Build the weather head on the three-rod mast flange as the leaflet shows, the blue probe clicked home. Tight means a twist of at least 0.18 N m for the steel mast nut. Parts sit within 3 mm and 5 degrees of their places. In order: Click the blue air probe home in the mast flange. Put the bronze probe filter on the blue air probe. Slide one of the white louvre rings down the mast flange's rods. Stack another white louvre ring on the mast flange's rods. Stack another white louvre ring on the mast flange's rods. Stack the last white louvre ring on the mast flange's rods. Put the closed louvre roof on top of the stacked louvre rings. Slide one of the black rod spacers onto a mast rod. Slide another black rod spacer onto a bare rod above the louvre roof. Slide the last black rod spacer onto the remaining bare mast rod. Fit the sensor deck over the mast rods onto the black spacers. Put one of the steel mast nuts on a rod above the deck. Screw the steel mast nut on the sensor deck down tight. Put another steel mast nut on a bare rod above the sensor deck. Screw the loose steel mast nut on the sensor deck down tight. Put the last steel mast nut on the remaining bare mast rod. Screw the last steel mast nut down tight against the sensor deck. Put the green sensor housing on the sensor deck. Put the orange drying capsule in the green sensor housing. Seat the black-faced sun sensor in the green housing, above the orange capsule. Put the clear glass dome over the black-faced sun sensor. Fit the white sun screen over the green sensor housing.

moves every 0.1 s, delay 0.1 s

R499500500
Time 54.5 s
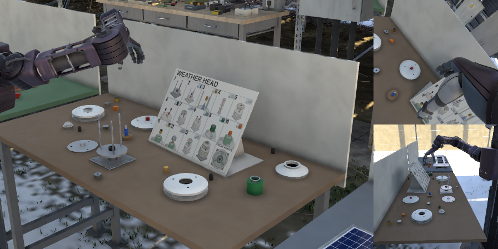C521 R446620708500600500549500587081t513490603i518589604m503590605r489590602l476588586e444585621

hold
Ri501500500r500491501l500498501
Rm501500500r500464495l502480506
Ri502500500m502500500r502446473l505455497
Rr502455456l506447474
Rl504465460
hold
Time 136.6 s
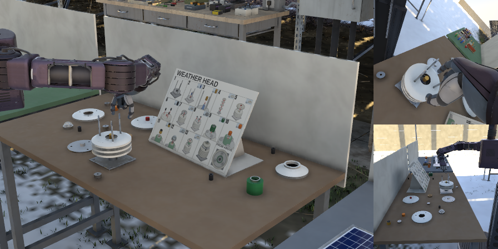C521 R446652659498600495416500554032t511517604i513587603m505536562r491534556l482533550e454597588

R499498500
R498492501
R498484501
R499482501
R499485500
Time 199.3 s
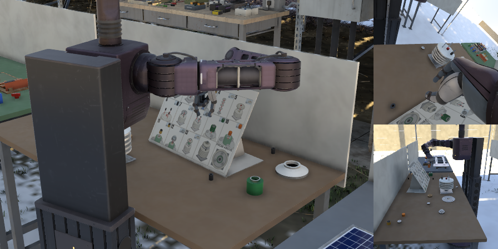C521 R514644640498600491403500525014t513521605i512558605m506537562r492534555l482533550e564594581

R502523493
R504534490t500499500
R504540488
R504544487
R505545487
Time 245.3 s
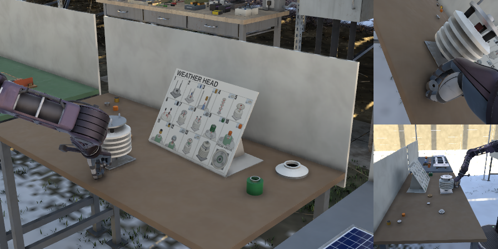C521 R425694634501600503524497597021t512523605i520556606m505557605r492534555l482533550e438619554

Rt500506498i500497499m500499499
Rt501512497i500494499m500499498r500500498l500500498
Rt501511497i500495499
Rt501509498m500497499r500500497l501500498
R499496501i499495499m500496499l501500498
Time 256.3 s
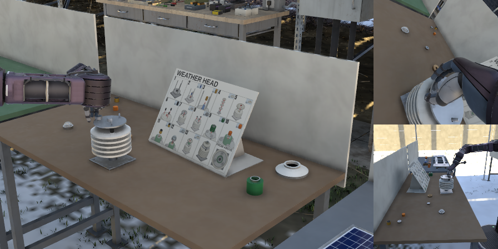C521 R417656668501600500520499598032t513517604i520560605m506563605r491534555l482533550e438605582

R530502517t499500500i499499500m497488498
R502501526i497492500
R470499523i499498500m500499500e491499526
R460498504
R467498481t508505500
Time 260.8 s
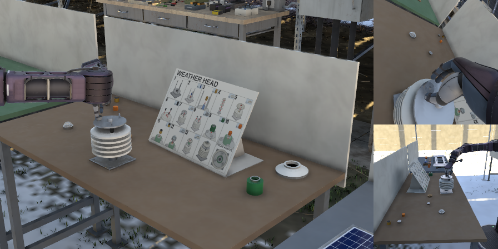C521 R422653670500600500494500600031t513518605i520561605m505561605r491534555l482533550e438603582

R499499500500467500500
R499500500501466500500
R498500500501466500500
R498500500500467499500
R498499500500467499500
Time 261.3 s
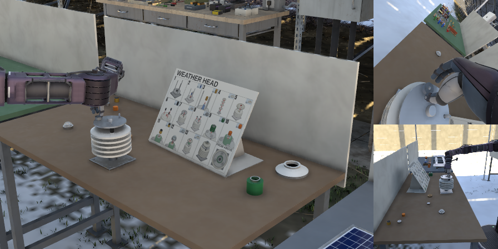C521 R423653670499600500439500579031t513518605i520561605m505561605r491534555l482533550e436606587

R498499499500468500500
R498499499500479500500
hold
hold
hold
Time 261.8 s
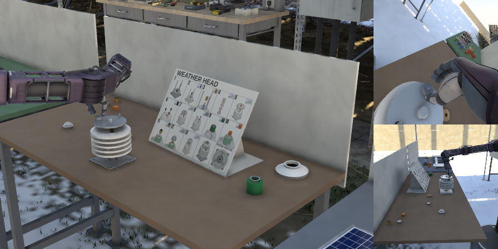C521 R422653671499600500414500552031t513518605i520561605m505561605r491534555l482533550e431607596

hold
R499500500
R499501501
hold
hold
hold
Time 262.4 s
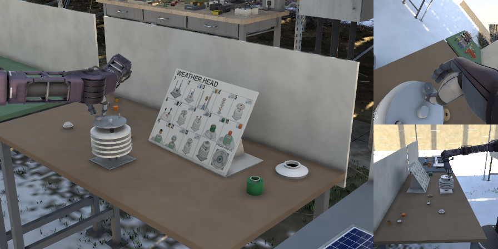C521 R422653671500600500415500552031t513518605i520561605m505561605r491534555l482533550e431607597

R499499499500515500500e508497485
R499500499500527500500
R499502497501521500500
R498505497501509499500
R498508499
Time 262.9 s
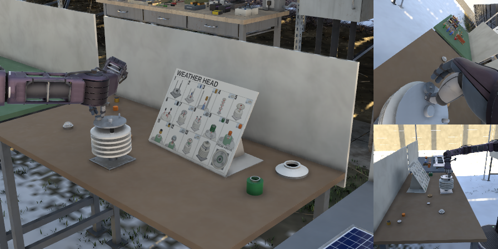C521 R423654670500600500431500573031t513518605i520561605m505561605r491534555l482533550e434606590

R498508500
R499505500
R499501499
hold
hold
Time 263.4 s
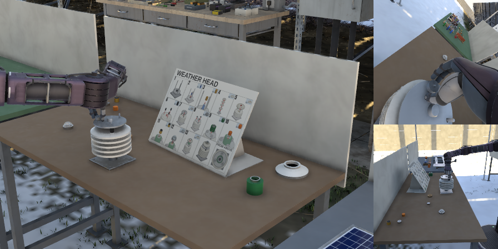C521 R423657670500600500432500573031t513518605i520561605m505561605r491534555l482533550e435608589

hold
hold
R498499500500499500500
R498499501
hold
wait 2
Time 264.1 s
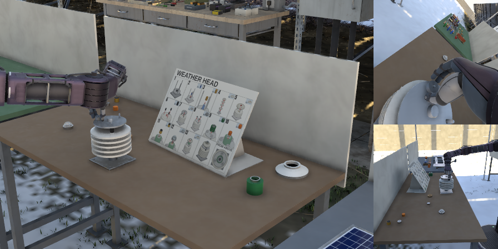C521 R422657670500600500431500572031t513518605i520561605m505561605r491534555l482533550e434608590

hold
hold
R498499499
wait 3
Rt500505500i500495500m500495500
hold
Rt500505500i500495500m500495500
Rt500505500i500494500m500495500
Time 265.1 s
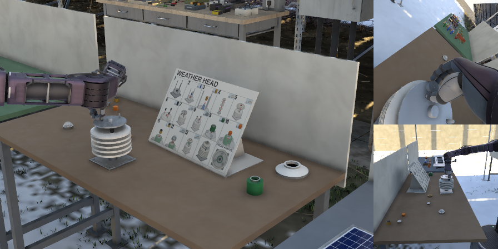C521 R422657670500600500431500572023t513521605i520557605m505557605r491534555l482533550e434608589

Rt500500499i500495500m500495500
Ri500494500m500500499
Rt500509498i499496499m500496499
Rt502524493i498491497m499491496r500500498l500500498
Rt503533487i497487494m499486494
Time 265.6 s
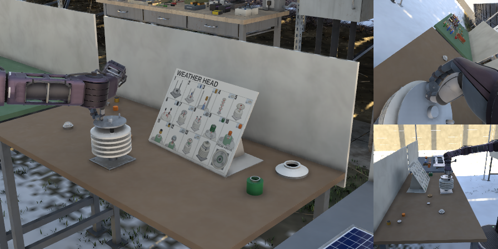C521 R422657670500600500431500572020t513522604i520553606m505555605r491534555l482533550e434608589

Rt503526490i498488495m499488495r500500497
R498499500500504500500t503526490i498487495m500487495l501500498
R498499501500511500500i498486495r500500498
R499499500500517500500t503527489m500487494r500500498l501500498e506492490
R499499500500519500500t504529488i497486495m499486494r500500498l500500498
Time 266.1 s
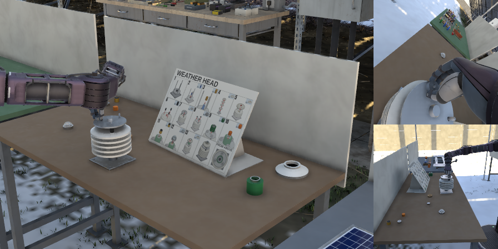C521 R422657670500600500439500579017t512524604i521552605m505554605r491534552l483533547e435608588

R499499500500519500500t505531486i497485494m499485493r500500498
R500499501500519500500t508534484i496484494m499483492r500500498l500500498
R500499501500519500500t509534483i496484493m500482491r500501498l500501498
R500499501500519500500r500501498
R501499501500520500500i498483493
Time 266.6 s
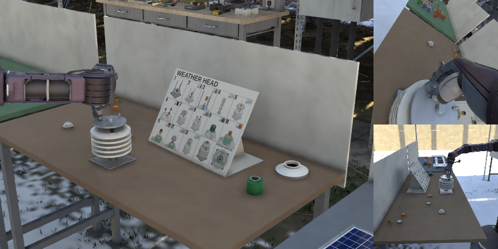C521 R422657670500600500469500595016t509525604i519552605m505555605r492534549l482533544e437604584

R501499500500520500500
R500499500500515500500t511534483r500501499l500501499
R500499500500508500500
hold
Rt514534483m497481491r500501499
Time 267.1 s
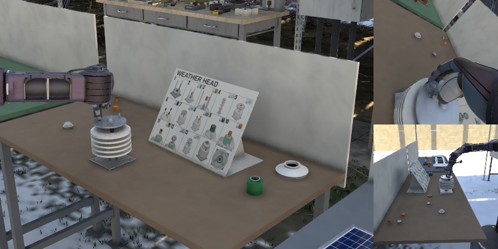C521 R422657670499600500493500600015t508525604i523551605m508555605r492535547l482535543e438603582

hold
R500499500500504499500
R500499500500512499500
R500499499500517500500t514535482i494483492
R500499499500519500500
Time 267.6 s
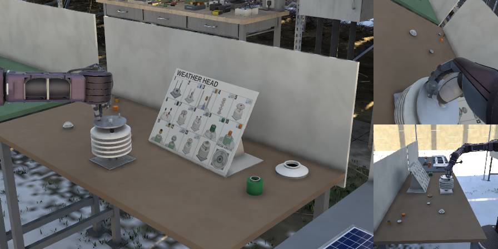C521 R422657670500600500504500600016t510525604i523551605m508555605r492536547l482535542e438603582

R500499499500516500500
hold
Rt514535482m496480490
hold
hold
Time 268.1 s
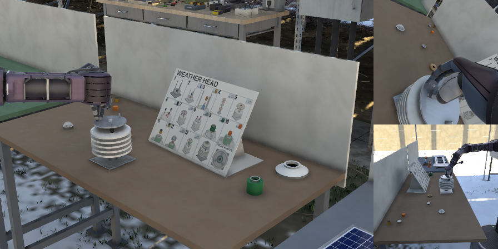C521 R423657670500600500521500598016t511525604i522552605m508555605r492536547l482535542e438604583

R500499499499508500500e499498504
R500499499500516500500
R499499499500520499500
R500499499500519499500t514535481
R502499497499513499500t501528485i495483492m497480489
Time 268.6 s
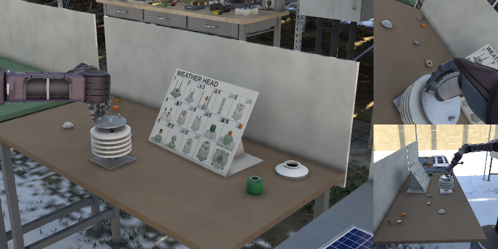C521 R422657671500600501541499591000t526540599i521548604m507553605r492536547l482535542e437604585

R500499494500505500500t491511495i497486495m497484493
Rt490506499i498487495m499487494
hold
R497500494t491507496i497483493m502488494
Rt491507496
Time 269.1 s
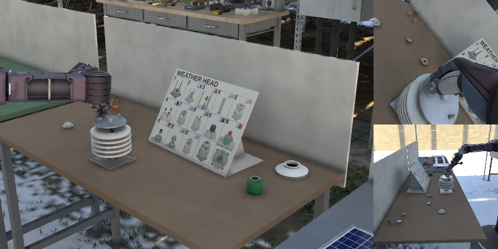C521 R424656671500600501548499588000t526551595i520549605m505547603r492536547l482535542e437604586

hold
R495500495t493506497i497484493m498488494
R496500498t491495502i498493497m498495497r500499501l500500502
R497499499t489476507i499506500m499507500r500499505l501498506
R497499499t491466508i499514502m499515502r500499508l501498507
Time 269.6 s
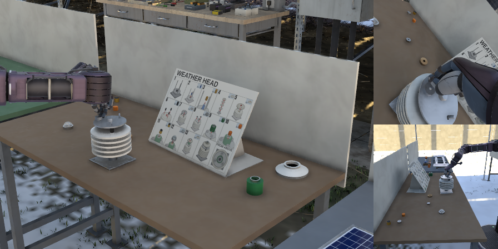C521 R424656671500600501548499588000t527549595i520548605m506546603r492535547l482535543e437604586

Rt491468508i500514502m500517502r500499507
Rt489472505m499511501
Rt489477503m499504500l500500501
Rt487478503
Rt489480502i500500499
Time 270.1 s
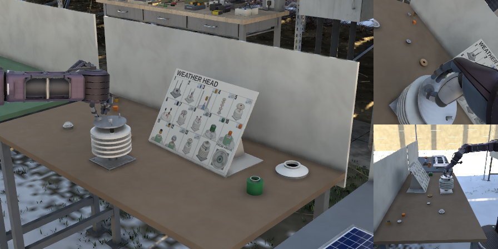C521 R424655672500600502548499588028t515522601i520562607m505562605r492534555l482533550e436604587

R499505498t494490503i500499499
R498498500t503505501
R497493500t505510501
R497491499t505510500
R495492497499500500500
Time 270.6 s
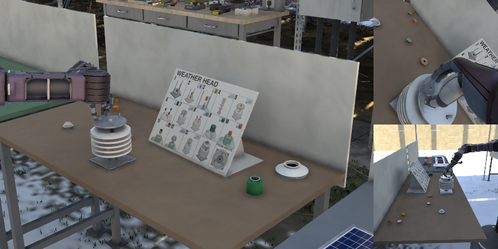C521 R424655671500600501548499588036t511513605i520561606m505562605r492534555l482533550e436604587

R494495496499495500500
R495498497500482500500e504494491
R497499499500471500500
R498499500500465500500
R499499500500465500500
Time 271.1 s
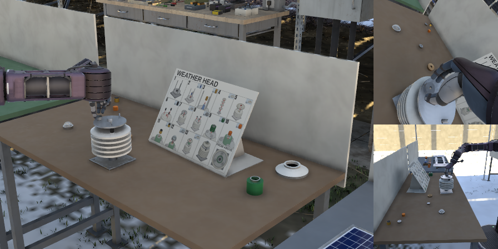C521 R422653670500600499520501598032t512517605i520561606m505562605r492534555l482533550e438601584

R499499500500465500500
R499499500500464500500
R498500500500464500500
R498500500501464500500
R498499499501464500500
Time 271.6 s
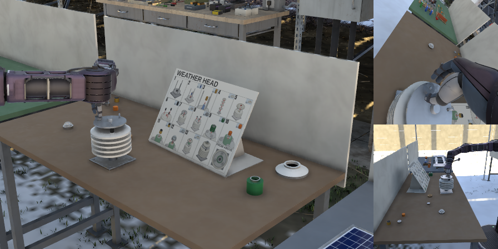C521 R422653670500600499463501593032t512517605i520561606m505562605r492534555l482533550e437602584

R498499499500468500500
R498499500500481500500
hold
R499499499500499499500
hold
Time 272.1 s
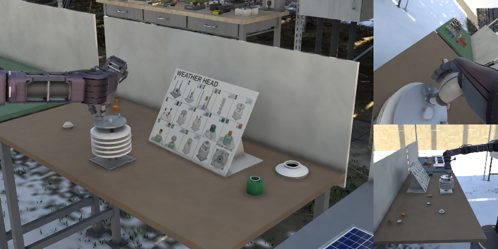C521 R422653670499600500427500569032t512517605i520561606m505562605r492534555l482533550e434606591

R499500499500505499500
R499500500500519499500e507492486
R499500500500528500500
R499503498501519500500
R500506498
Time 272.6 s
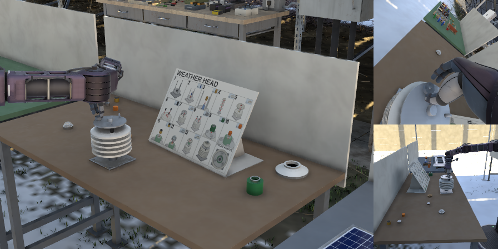C521 R422654670500600500448500585032t512517605i520561606m505562605r492534555l482533550e436603587

R500509499
R499508500
R498504500
hold
hold
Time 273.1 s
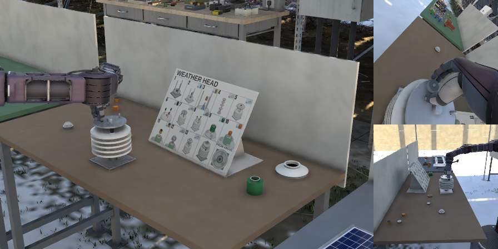C521 R423657670501600500449500586032t512517605i520561606m505562605r492534555l482533550e437605585

R498499500
R497499501
hold
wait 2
Rt501505500i500494500m500496501
hold
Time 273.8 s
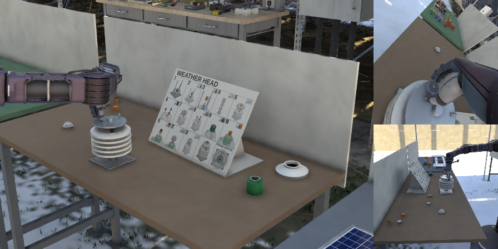C521 R422657670501600500449500586032t512517605i520561606m505562605r492534555l482533550e437605586

Rt500505500i500494500m500495500
Rt500505500i500494500m500494500
Rt500505500i500494500m500494500
Rt500500499i500499500m500495500
R499500500t501508498i499495498m500497498
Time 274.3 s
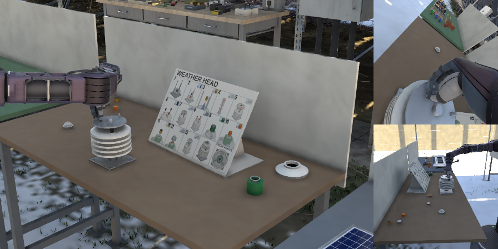C521 R422657670501600500449500586021t513522605i520555606m505556606r492534555l482533550e437605586

Rt502522492i498489496m500491495r500500498l500500498
Rt504533485i498483493m500486492
Rt504535484i498482493m499485493r500500497l501500498
R499499500499504500500m499485493l501500498
R498499500499512500500r500500498
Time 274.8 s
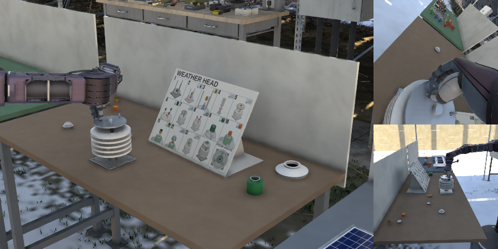C521 R423657670500600500450500587016t513524604i522553605m505554605r492534553l482533548e437605586

R498499500500517500500r500500498l500500498
R498499500501519500500r500500498l500500498
R499499500500519500500
R500499500500519500500t508533484i495484493r500500498l500500498
R500499500500519500500
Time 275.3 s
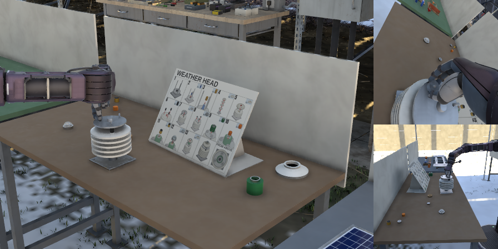C521 R422657670500600499479501598015t508525604i523551605m504554605r492534550l482533545e438603583

R500499500500519499500
R500499500500519499500t513533484i495484493m500483492r499501499l500501499e500496501
R500499500500520500500
R501499500500516500500
Rt517532484i494483492r500501499l500501499
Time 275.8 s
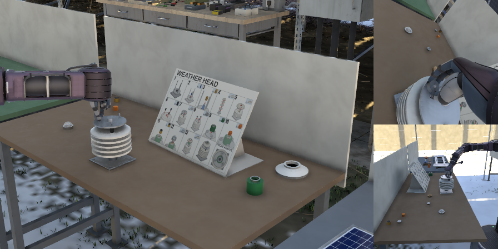C521 R422657670500600500512500599014t505526603i523550605m506555605r491534548l482534544e438601583

hold
R498499499500501500500
Rt517533483i496479491m498486493r500501499l500501500
hold
Rt510518494i500488496m499493497
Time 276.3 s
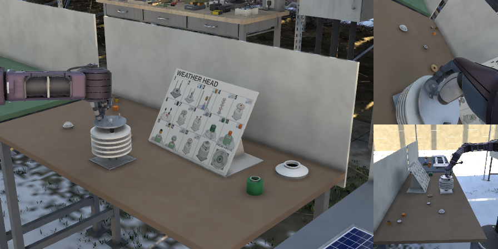C521 R423657670500600500517500599015t508526604i515555605m505551603r492536547l482535543e438602583

R494498501t496499500i506498500m502504502r500499500l500499500
Rt494495500i506501500m502511504l500499500
Rt495493500i501502499m502512503
Rt500490500i501507499m501513501r500500501l500500501
Rt505491501i501506500m500511501r500499503l501498502
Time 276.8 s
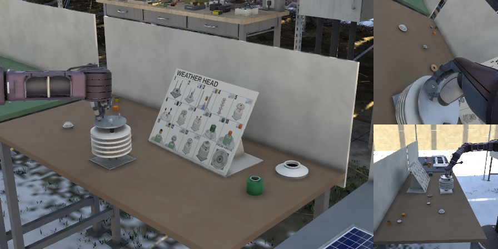C521 R423657671500600500517500599022t505521603i519557605m506556604r492535547l481534543e438601584

R500497499t506494501m499505501r500499506l501499504
R500493500t505499501m499500501
R499488500t503502500r500500504l500500502
R498485500r500501503l500500503
R498487500r500500502
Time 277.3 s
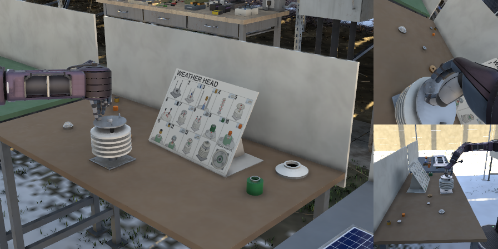C521 R423654670500600500517500599034t512515604i520562605m505562605r492534553l482533547e438600583

R498493500r500500502
Rl500500501
Rl500500501
hold
R493499504500499500500
R484499514500497500500
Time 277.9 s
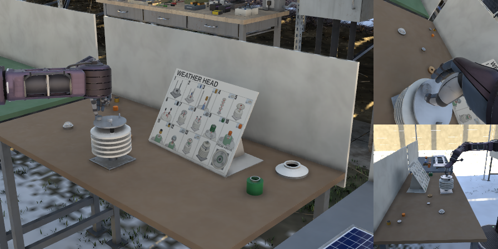C521 R423651671500600500517500599032t512517604i520562605m505562606r492534556l482533550e438599583

R475500523501496500500
R469500530501495499500e486498532
R469500529501495499500
R476499522501496500500
R485499512
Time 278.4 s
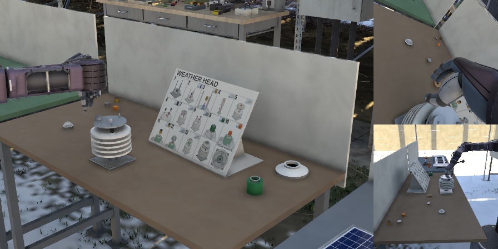C521 R409651684501600501509499600032t512517604i520562605m505562606r492534556l482533550e432599596

R493499504
hold
hold
B503500500
B512500500
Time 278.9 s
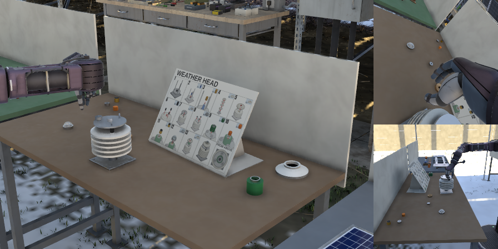C521 R407651686500600501508499600032t512517604i520562605m505562606r492534556l482533550e430599599

B525500500
B538500500
B548500499
B554500499
B556500499
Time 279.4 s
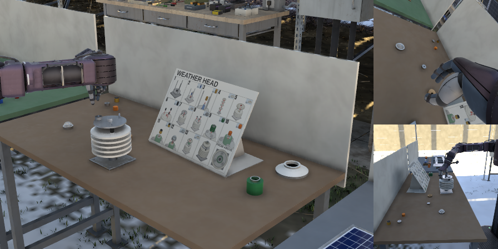C521 R414651698500600502508498600032t512517604i520562605m505562606r492534556l482533550e438599613

B555500500
B551500500
B543500500
B533500500
B521500500
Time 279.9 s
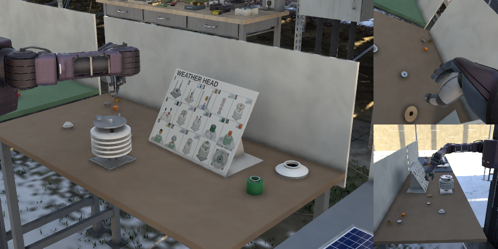C521 R430652726500600501508499600032t512517604i520562605m505562606r492534556l482533550e452599637

hold
hold
hold
hold
hold
